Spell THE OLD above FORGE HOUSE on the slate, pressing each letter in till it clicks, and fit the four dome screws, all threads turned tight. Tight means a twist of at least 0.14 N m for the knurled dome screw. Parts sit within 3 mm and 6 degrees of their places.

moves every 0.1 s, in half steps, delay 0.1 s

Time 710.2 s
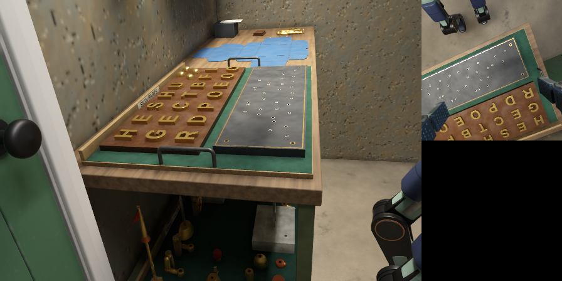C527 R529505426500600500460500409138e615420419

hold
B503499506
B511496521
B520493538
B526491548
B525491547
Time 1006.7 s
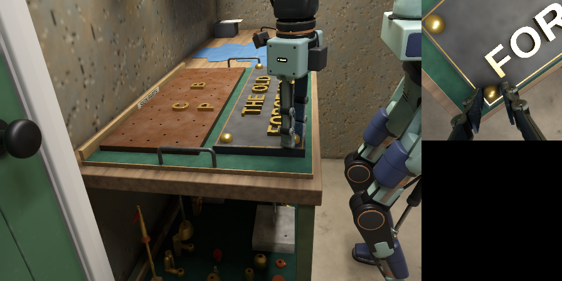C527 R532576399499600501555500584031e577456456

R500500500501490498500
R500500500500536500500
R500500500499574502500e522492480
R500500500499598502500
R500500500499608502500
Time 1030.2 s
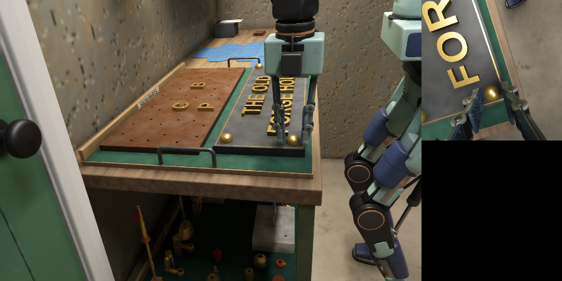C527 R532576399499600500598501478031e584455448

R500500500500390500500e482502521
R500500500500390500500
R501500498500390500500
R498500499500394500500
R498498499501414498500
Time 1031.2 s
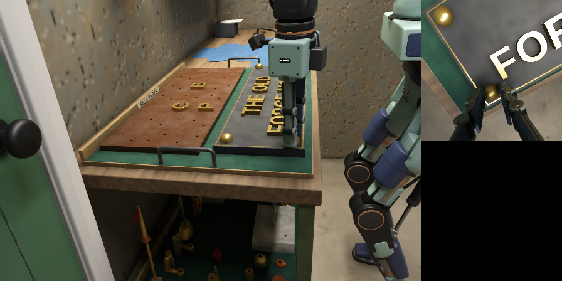C527 R532576399499600500557500582026e576457457

R500502500500610500500
R500502500501612503500
R499502502502610501500
R499502502500610500500e528496470
R501502503501610503500
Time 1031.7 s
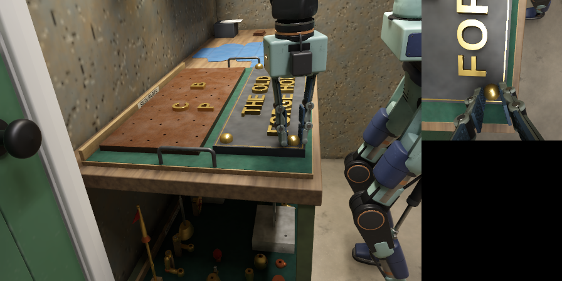C527 R532576398500600500600500504025e581456450

R502502501501606503500
R502502501502588501500
R500502500500564500500
R498502499500538500500
hold
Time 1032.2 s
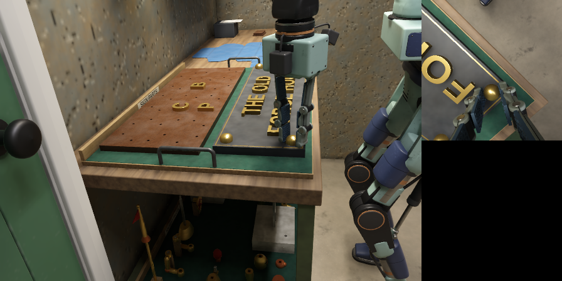C527 R532576398500600500568500426026e587455444

hold
R500502500500502500510
R500502500500502500506
hold
hold
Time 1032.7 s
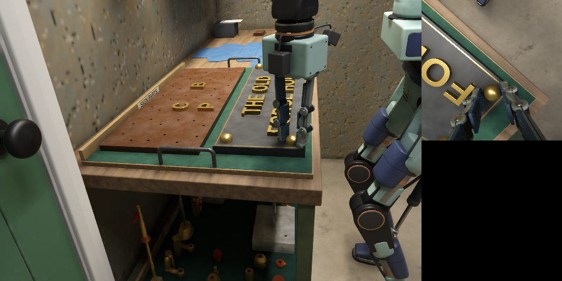C527 R532576399500600500566500425031e587455444

R500500500
R500490500
R500478500502500501517
R500466500
R500458500500500500540
R503442503500500500539
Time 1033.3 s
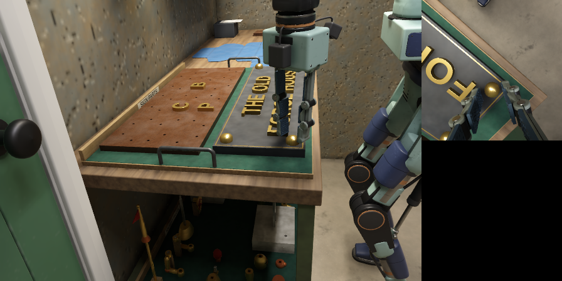C527 R532573399499600501566501424035e589453444

R510432508500500500540
R524432517500500500540
R538438531500500500540
R548446538500500500540
R551452542501500498529
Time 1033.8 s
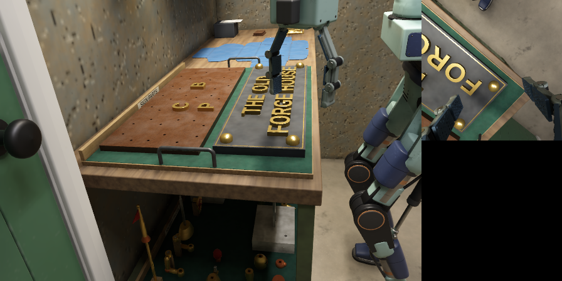C527 R535557401499600500565501424102e596442452

R548460538
R540468531
R529476521
R519484513
R510494508
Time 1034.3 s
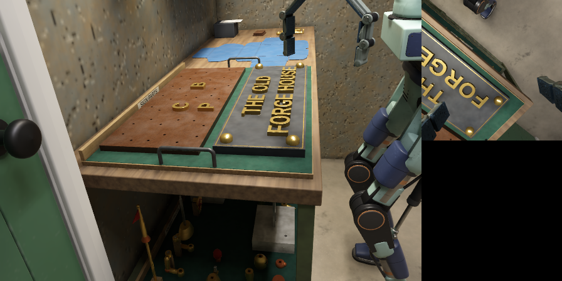C527 R548545412499600500565501424138e606432462

hold
hold
hold
hold
hold
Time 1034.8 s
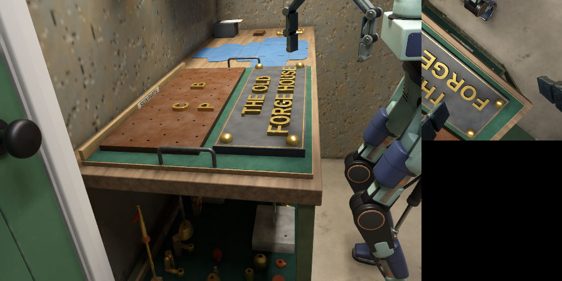C527 R549544413500600500565501424138e607431463

hold
hold
hold
hold
hold
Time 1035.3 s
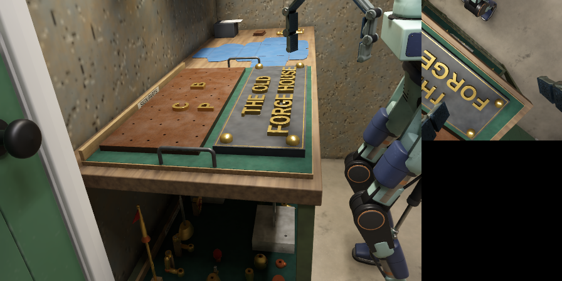C527 R549544413500600500565501424138e607431463

hold
